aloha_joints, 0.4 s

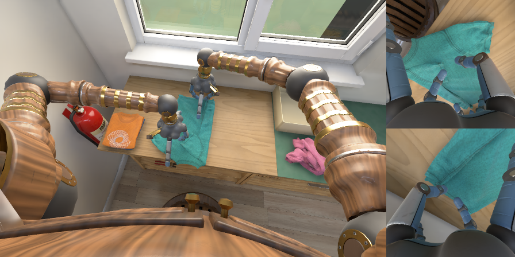R joints 9 72 -102 66 78 -71 -30, 739 60 901, 1 3 -100, 0 100 3, 30, tips 0 -25 179, 146 0 157, 0 25 179, -145 0 158. L joints 53 72 -121 126 56 -78 -8, 457 164 906, 0 0 -100, 0 100 0, 35, tips 0 27 179, 146 0 157, 0 -27 179, -146 0 157. Torso joints 485. Base. Camera 102 12 1710, 46 7 -88, 15 -99 0
[0.919, 1.254, -2.117, 2.196, 0.974, -1.353, -0.139, 0.18, 0.000, 0.027, 0.179, 0.146, 0.000, 0.157, 0.000, -0.027, 0.179, -0.146, 0.000, 0.157, 0.161, 1.261, -1.773, 1.153, 1.363, -1.240, -0.517, 0.15, 0.000, -0.025, 0.179, 0.146, 0.000, 0.157, 0.000, 0.025, 0.179, -0.145, 0.000, 0.158, 0.485, 0.000, 0.000, 0.000]

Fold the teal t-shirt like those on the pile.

[1.049, 1.329, -2.145, 2.214, 1.008, -1.291, -0.253, 0.18, 0.000, 0.028, 0.179, 0.146, 0.000, 0.158, 0.000, -0.028, 0.179, -0.146, 0.000, 0.158, 0.049, 1.250, -1.721, 1.049, 1.379, -1.239, -0.522, 0.15, 0.000, -0.025, 0.179, 0.146, 0.000, 0.158, 0.000, 0.025, 0.179, -0.146, 0.000, 0.158, 0.485, 0.000, 0.000, 0.000]
